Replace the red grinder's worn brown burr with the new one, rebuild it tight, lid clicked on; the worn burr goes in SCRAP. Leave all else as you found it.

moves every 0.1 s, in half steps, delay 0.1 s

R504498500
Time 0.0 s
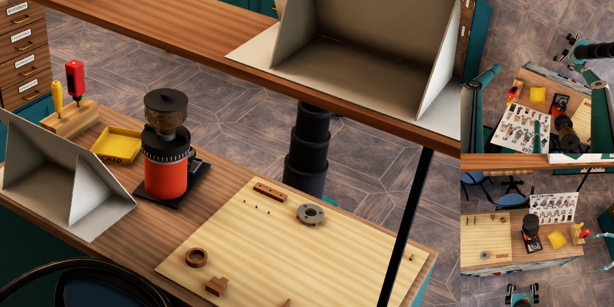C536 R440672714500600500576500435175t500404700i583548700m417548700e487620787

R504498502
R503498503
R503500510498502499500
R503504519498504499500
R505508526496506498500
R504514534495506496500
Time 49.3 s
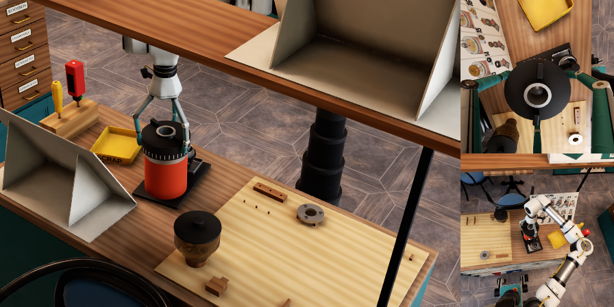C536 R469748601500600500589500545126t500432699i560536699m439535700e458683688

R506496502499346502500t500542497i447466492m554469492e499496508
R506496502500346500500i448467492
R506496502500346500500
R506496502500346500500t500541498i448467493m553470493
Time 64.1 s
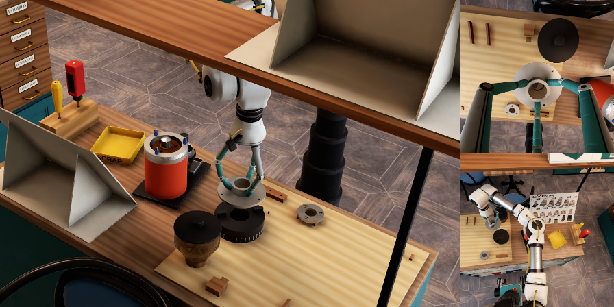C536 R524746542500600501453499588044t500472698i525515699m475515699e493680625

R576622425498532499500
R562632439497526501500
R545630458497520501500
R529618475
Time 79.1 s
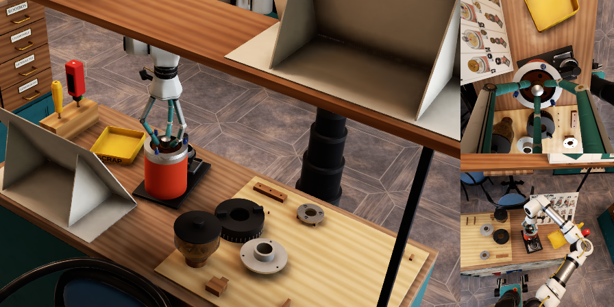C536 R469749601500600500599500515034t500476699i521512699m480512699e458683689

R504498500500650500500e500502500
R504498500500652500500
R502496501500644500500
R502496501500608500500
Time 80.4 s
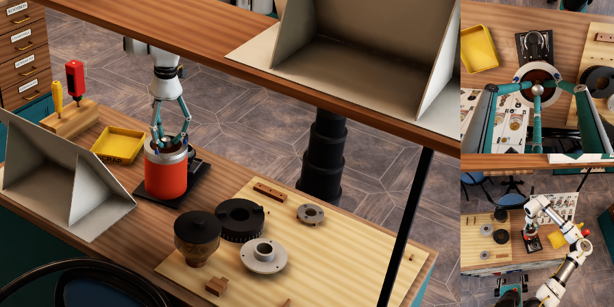C536 R469749601500600500553500415027t500481699i517510699m482510699e458684689

R504498500500474500500t500503500i497498500m503498500
R504498500500448500500t500502499i497498499
R504498500500412500500t500509497i488493496m512494496
R502496501500382500500t500517494i480488492m521489492e499492502
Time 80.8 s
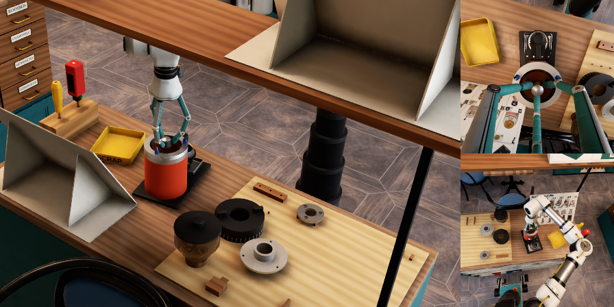C536 R470749601500600500570500429022t500484699i514509699m484508699e458684689

R502496501500362500500t500518493i479486490m523488490
R502496501500352500500t500517494i481486491m522489491
R504494502500348500500t500515495i482486492m520489492
R504494502499348502500t500516494m521489491
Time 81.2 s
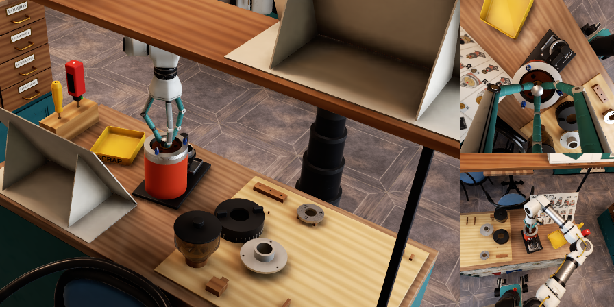C536 R469749601500600500600500496019t500485698i513509699m485508699e458683689

R504494500499348502500i482485491
R504494502499348502500
R504494502500346500500t500511497i488489495m515493495
R504494502500346500500t500514495i485487493m518491493e499492502
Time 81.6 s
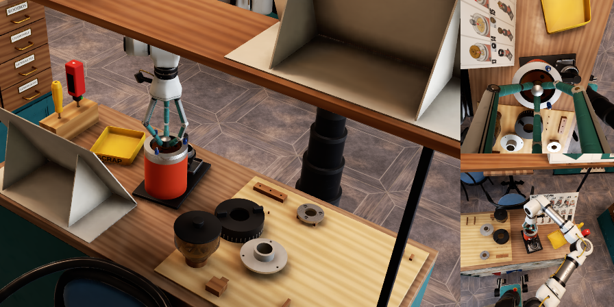C536 R469749601500600500578500563019t500484698i513509699m485508698e458683689

R504494502500346500500t500517495i482486492m521489492
R504496502500346500500t500518494i480485491m523488491
R504496502500346500500
R504496502500348500500t500517494i482485491m521489491
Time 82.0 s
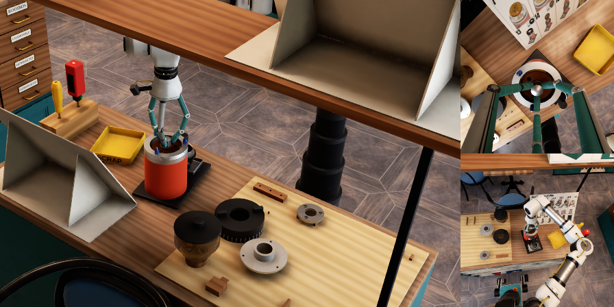C536 R470749601500600500497500600019t500484699i513508699m486508698e458682689

R502494501500348500500i482486492m520490492
R502494501500348500500
R502494501500346500500t500511496i489490495m513494495
R504494502500346500500t500512496i487489494m515492494e500496506
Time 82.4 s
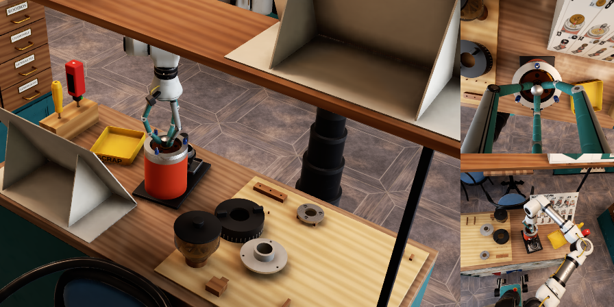C536 R469749601500600500425500566020t500484699i514508699m486508699e458682689

R504496502500346500500t500515495i485487493m517491493
R504496502500346500500t500519493i481485491m521489491
R504496502500346500500t500517494i483487492m519490492
R504494502500348500500t500519493i480485491m521488491
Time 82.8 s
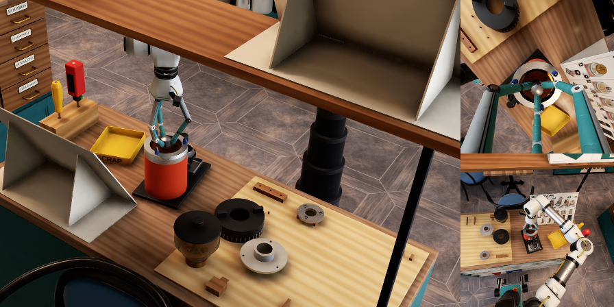C536 R469749601500600500401500490019t500484698i514508699m486508698e458682689

R504494502500348500500m521487491
R504494502500348500500i479484490e499492502
R504494502500352500500t500517494i482486492m518488492
R504494502500366500500t500519494i479484491m521487491
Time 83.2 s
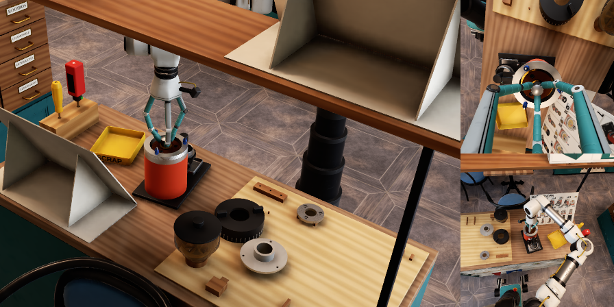C536 R469749601500600500439500421019t500484698i514508699m486508698e458681689

R504494502500404500500t500513496i487488494m514491494
hold
R504496502502476501500t500512496m513491494
hold
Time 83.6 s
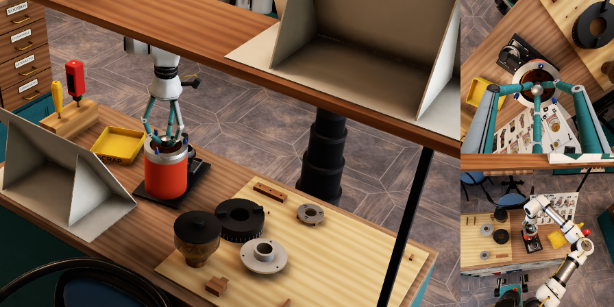C536 R469749601500600500476500403020t500484699i514508699m486508698e458681689

hold
Rt500514495i485487493m516489493
Rt500511497i488489495m513491495
R502496501500502500500t500504499i496496499m504497499
R502496501500508500500t500499500i501500500m499500500
R504496502500526500500t500499500i501501500m499501500
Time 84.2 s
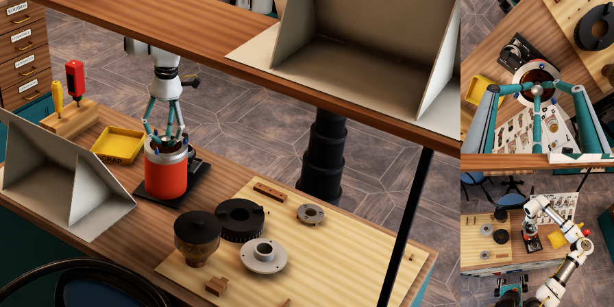C536 R470749601500600500477500403021t500484699i514508699m485508699e458681689

R504496502500550500500t500498500i501501500m499501500
R504496502500586500500t500498500i502501500m498501500
R502496501500616500500t500497500i502501500m498501500
R502498501500638500500i502501500
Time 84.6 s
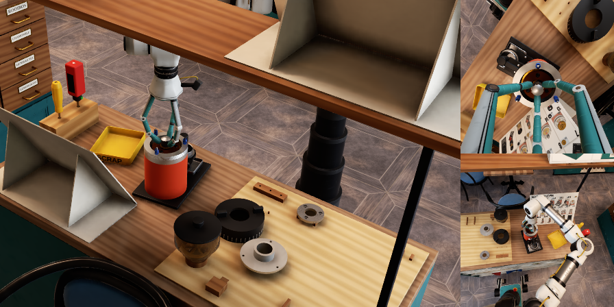C536 R470748601500600500450500413027t500481699i517510699m483510699e458681689

R503498499500646500500t500498500i502501500m498501500
R504498500499650502500t500498500i502501500e500502506
R504498500499652502500
R504498502499652502500
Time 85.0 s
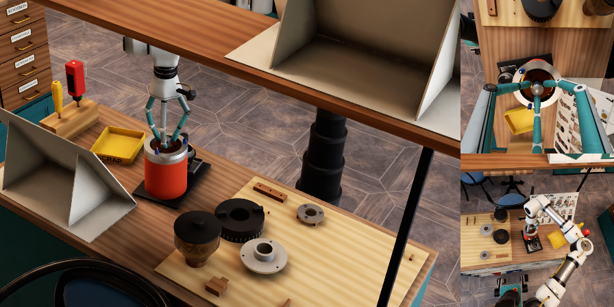C536 R469748601500600500404500473032t500478699i520511699m481511699e458682689

R504498502500652500500
R502498501500652500500m499501500
R502498501500652500500m499501501e499496502
R504496502500652500500
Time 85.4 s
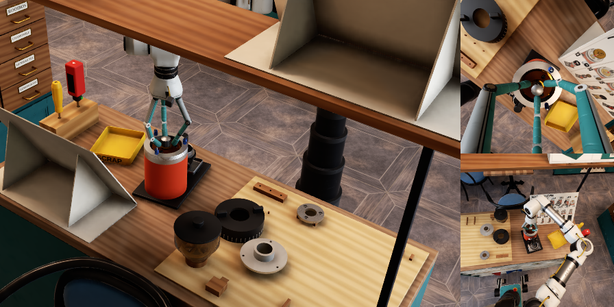C536 R469749601500600500414500552033t500477699i520511699m480512699e458682689

R504496502499652502500
R504496502499652502500
R504498500499652502500
R503498499500650500500
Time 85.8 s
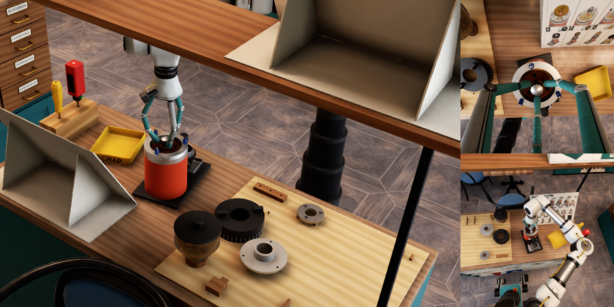C536 R469748601500600500479500598034t500477699i520511699m480512700e458682689

R504498500500650500500
R502498501500652500500
R504498502500652500500
R504496502500652500500e500500500
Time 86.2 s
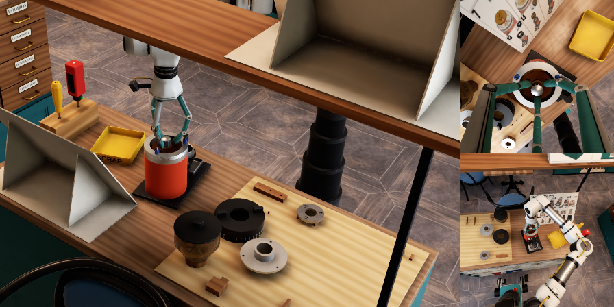C536 R470749601500600500548500588034t500477699i520511699m480512700e458683689

R504496502500652500500
R503496499500652500500
R502498501500652500500
R502498501500652500500
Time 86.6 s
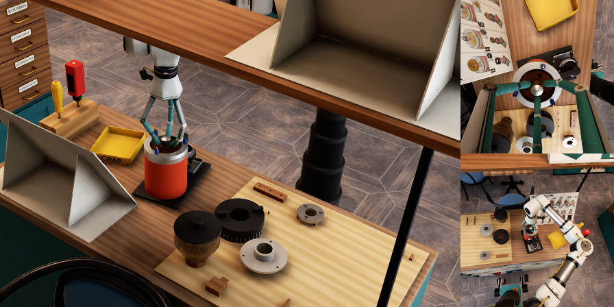C536 R470748601500600500599500516034t500477699i520511699m480512700e458683689

R504498502500652500500
R504496500500652500500e500498500
R504498500502644501500
R504498500502606501500
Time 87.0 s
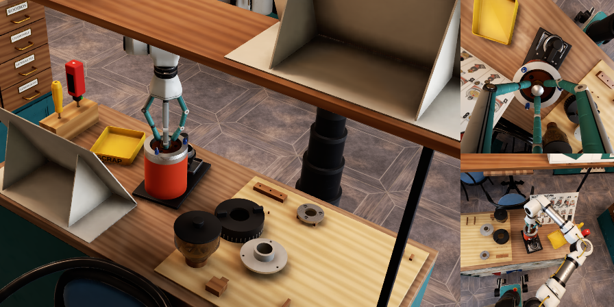C536 R469749601500600500585500447034t500477699i520511699m480512700e458684689

R504498500500562500500
R502496501
hold
hold
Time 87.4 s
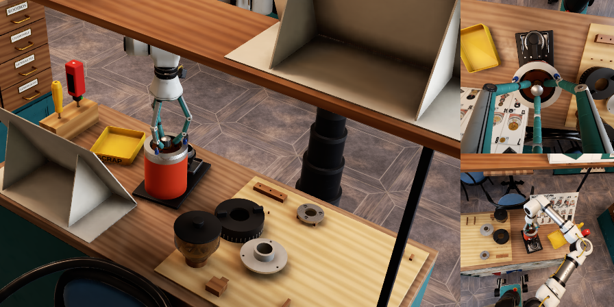C536 R470749601500600500552500415034t500477699i520511699m480512700e458683689

hold
Rt500502501i498499500m503498500
R504498502500498500500t500504501i496498500m505497500
R504498502500496500500t500505500i496498500m505497500
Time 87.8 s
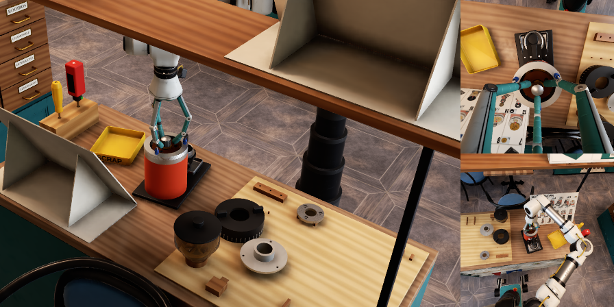C536 R469748601500600500552500415029t500479700i518510699m482510700e458683689

R504498502500492500500t500505500i496498500m504498500
R504498500500472500500t500506498i494497498m507496497
R504498500499448502500t500511496i487492495m514491494
R504498500499412502500t500508497i489493496m512493495
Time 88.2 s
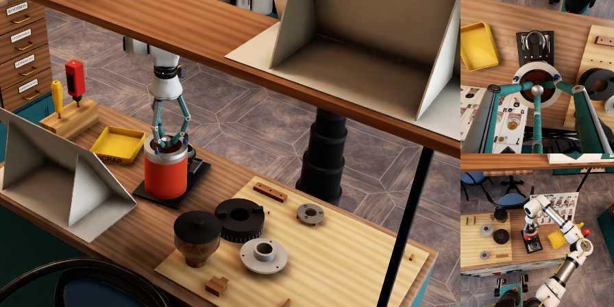C536 R470749601500600500558500419022t500484699i515509699m485509699e458683689

R504496502500382500500t500508497m512494496
R502496501500362500500t500510496i488492495m515493495
R502496501502352501500t500511496i487491495
R504496502500348500500t500512496i486490494m517491494
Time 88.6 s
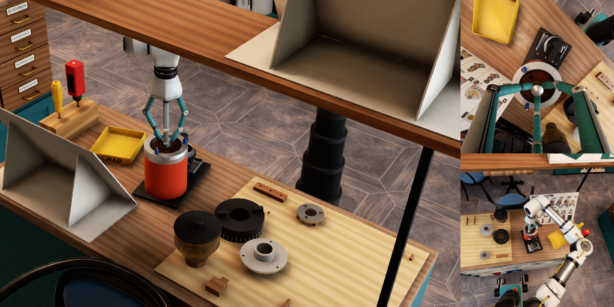C536 R469749601500600500597500476020t500484698i514509699m486509699e458684689

R504494502500348500500t500515495i482487492m521488492e500492500
R504496502500348500500t500517494i479486491m524487490
R504494502499348502500t500519493i478485490m525487489
R504494502499346502500
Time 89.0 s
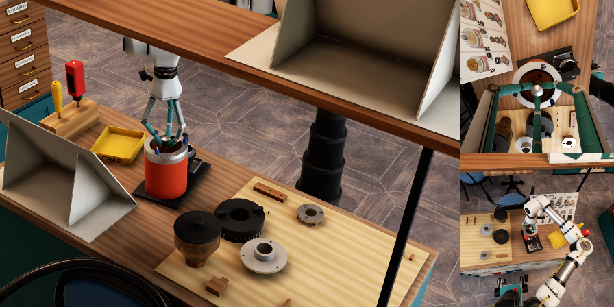C536 R470749601500600500589499546019t500484698i513508698m486508699e458683689

R504494502500346500500t500518494m524487490
R504494502500346500500i479486491
R504494502500348500500
R504494502500348500500
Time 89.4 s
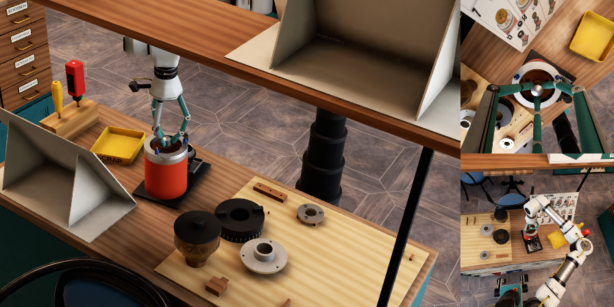C536 R470749601500600500517500599019t500484698i514508698m486508699e458683689

R504494502500348500500t500517494i480486491m522487491e499492502
R504494502500346500500
R504494502500346500500
R504494502500346500500
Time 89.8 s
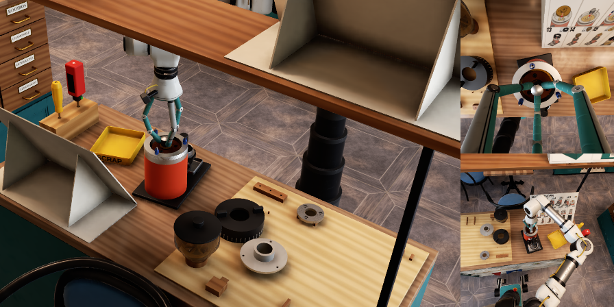C536 R470749601500600501440499580019t500484698i514508698m486508699e458682688

R504494502500346500500
R504494502500346500500t500514496i484488493m518490493
R504494502500346500500t500516495i481487492m520488492
R504496502500348500500t500514495i483488493m518489493
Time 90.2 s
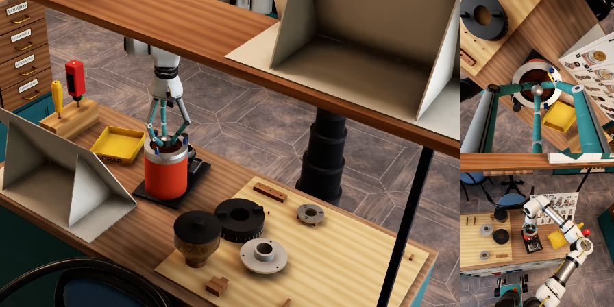C536 R469749601500600500402499520019t500484699i514508699m486508699e458682688

R504496502501348498500t500516495i481487492m519488492e500498506
R504496502501348498500t500514495i484489493m517490493
R504496502501348498500t500515495i482487492m519489492
R504496502500352500500t500513495i484489493m516490493
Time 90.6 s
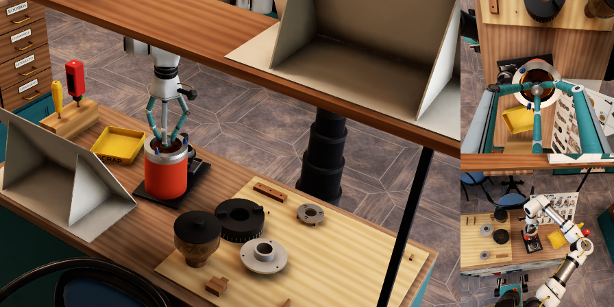C536 R469749601500600500424500435019t500484698i514508699m486508699e458682689

R504494502500366500500t500515495i482487492m519488492
R504496502500404500500t500516494i481486491m520487491
R504496502500444500500t500512496i487489494m514490494
hold
